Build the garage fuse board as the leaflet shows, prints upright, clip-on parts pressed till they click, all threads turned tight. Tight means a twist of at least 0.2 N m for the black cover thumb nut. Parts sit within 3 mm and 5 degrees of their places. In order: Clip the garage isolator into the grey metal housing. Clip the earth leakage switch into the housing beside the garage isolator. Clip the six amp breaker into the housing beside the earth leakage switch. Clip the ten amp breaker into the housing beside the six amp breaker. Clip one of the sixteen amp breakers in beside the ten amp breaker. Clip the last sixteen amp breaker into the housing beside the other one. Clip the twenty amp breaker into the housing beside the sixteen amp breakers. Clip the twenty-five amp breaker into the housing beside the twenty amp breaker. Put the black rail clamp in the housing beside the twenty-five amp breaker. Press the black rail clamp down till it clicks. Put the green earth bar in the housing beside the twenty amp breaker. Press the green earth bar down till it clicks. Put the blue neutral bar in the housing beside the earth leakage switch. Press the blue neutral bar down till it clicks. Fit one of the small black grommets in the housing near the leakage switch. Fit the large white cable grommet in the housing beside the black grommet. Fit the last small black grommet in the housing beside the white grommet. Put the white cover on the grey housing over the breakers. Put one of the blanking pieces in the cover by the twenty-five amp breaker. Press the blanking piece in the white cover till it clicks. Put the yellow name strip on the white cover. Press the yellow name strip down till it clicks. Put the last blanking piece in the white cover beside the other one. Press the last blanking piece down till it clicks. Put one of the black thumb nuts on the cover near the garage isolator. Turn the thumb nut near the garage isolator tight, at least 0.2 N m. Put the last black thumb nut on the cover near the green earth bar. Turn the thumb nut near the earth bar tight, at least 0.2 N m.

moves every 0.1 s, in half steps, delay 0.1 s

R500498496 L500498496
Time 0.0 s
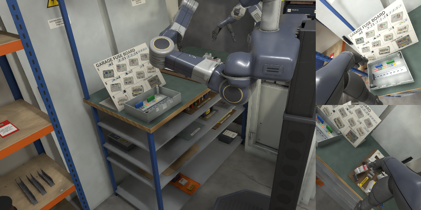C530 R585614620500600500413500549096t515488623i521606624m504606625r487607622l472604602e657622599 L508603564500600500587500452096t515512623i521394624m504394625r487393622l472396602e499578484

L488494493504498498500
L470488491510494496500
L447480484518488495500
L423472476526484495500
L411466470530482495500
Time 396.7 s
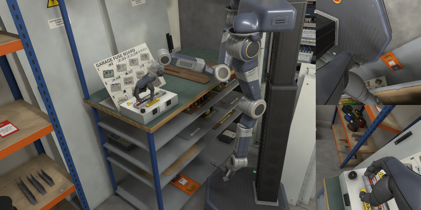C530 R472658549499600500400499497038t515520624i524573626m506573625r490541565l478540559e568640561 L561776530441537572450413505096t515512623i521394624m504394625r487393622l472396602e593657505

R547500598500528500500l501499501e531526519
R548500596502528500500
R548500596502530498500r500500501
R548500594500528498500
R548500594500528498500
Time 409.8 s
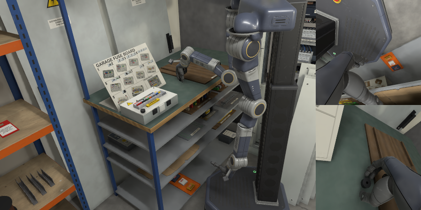C530 R522685655500600500473500596036t515521624i523572625m506572625r490540566l479539560e588656582 L561776530441538571450413505096t515512623i521394624m504394625r487393622l472396602e593657505

Rt500504500i500496500m500496500
Rt500503500i500496500m500496500
Rt500503500i500496500m500496500
Rt500503500i500496500m500496500
Rt500503500i500496500m500496500
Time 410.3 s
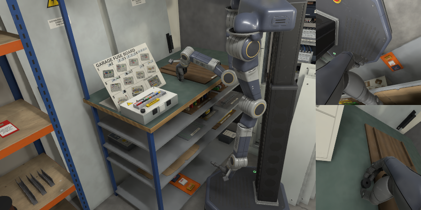C530 R522684655500600500473500596024t515526624i523566625m506566625r490540566l479539560e588656582 L561776530441538571450413505096t515512623i521394624m504394625r487393622l472396602e593657505

Rt500503500i500496500m500496500
Rt500499500i500501500m500496500
Ri500501500m500496500
Rt500504499i500498499m500500499
Rt500509498i500496499m500500499r500500497l500500498
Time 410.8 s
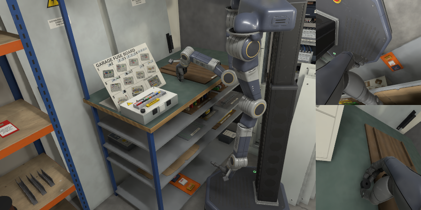C530 R522684655500600500473500596022t515526624i523564625m506561625r490540566l479539560e588656582 L561775530441538571450413505096t515512623i521394624m504394625r487393622l472396602e593657505

Rt500506499i500497500
R502496500r500500497l500500497
R502482500t500503500r500501498
R502464498t500504499m500498499r500501498l501501498
R500444496t501505499i499497499m500497499r500501498
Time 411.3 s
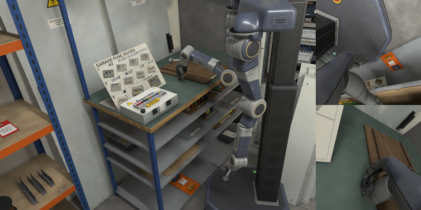C530 R522682655500600500472500596020t515528624i524563626m506563625r490541562l478539556e587656582 L561775530441538571451413505096t515512623i521394624m504394625r487393622l472396602e593657505

R498426494i499496499r500501498l500501498
R487424481500492500500
R468436460500482500500
R453458444500474500500t500506499r500500499e475484477
R443480433500468500500e491490480
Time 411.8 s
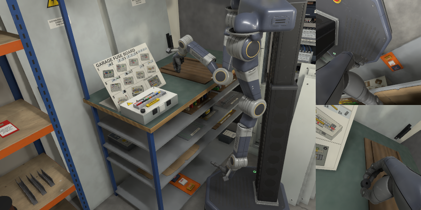C530 R517664649500600500464500593019t516528624i523563626m506562625r490542560l478541554e576651577 L561776530441538571450413505096t515512623i521394624m504394625r487393622l472396602e593657505

R439496427500466500500r500500499l500500499e501494484
R439500427500466500500e501496486
R439500427500466502500t501507499e497494486
R439500427500468502500r500501499e493490486
R439498427500468500500i500496499
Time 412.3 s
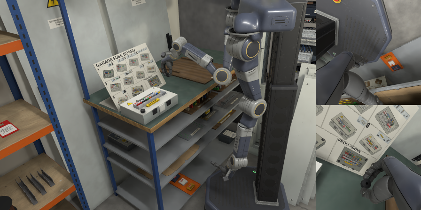C530 R498663627500600500434500575019t515528625i523563626m506562625r490542559l478541553e574649571 L561775531441538572450413505096t515512623i521394624m504394625r487393622l472396602e593657505

R439498427498466500500
R441500431498466500500t500507498l501501499
R443500433500468502500
R453498444500474502500
R466498458500482500500
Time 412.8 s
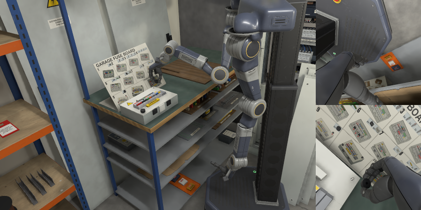C530 R481663608501600500414500552019t515529624i524563626m506563625r490543558l479542552e569645569 L561776530441538571450413505096t515512623i521394624m504394625r487393622l472396602e593657505

R479498475500488502500
hold
hold
hold
hold
